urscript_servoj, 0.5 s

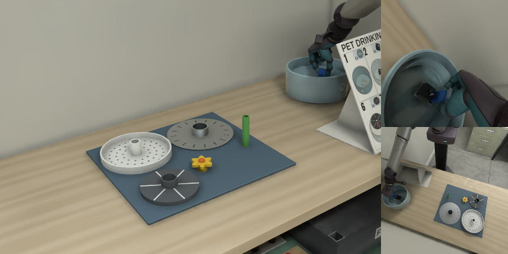R joints 20 72 0 54 -6 18 -15, 743 -250 71, -7 -24 -97, 100 -7 -5, 16, tips 15 24 124, 16 65 125, 7 45 63, -10 42 56, -22 42 50. Torso joints 781. Base. Camera -147 1007 636, 71 -54 -45, -63 -78 -5
servoj([0.3433, 1.2493, 0.0001, 0.9433, -0.1090, 0.3156, -0.2667])
rq_move(212)
set_thumb([0.015, 0.024, 0.124])
set_index([0.016, 0.065, 0.125])
set_middle([0.007, 0.045, 0.063])
set_ring([-0.010, 0.042, 0.056])
set_little([-0.022, 0.042, 0.050])
set_torso([0.781])
set_base([0.000, 0.000, 0.0000])

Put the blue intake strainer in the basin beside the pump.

servoj([0.3420, 1.2737, -0.0021, 0.9312, -0.1091, 0.3032, -0.2645])
rq_move(252)
set_thumb([0.016, 0.041, 0.120])
set_index([0.017, 0.048, 0.120])
